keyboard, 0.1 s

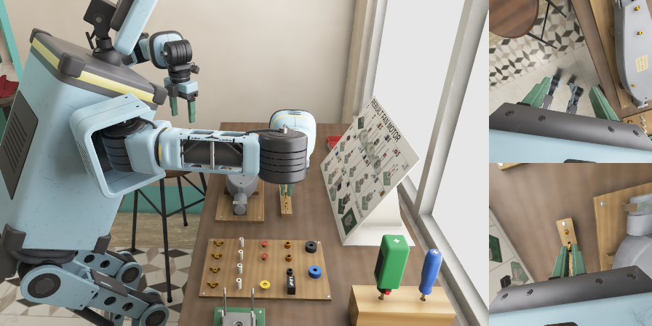R 121 665 1001, -1 100 -1, -100 -1 3, 8. L -204 530 1250, 0 100 0, 75 0 -66, 75. Base. Camera 716, 0 49 87, 100 0 0

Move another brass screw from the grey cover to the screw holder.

R> f3 x8
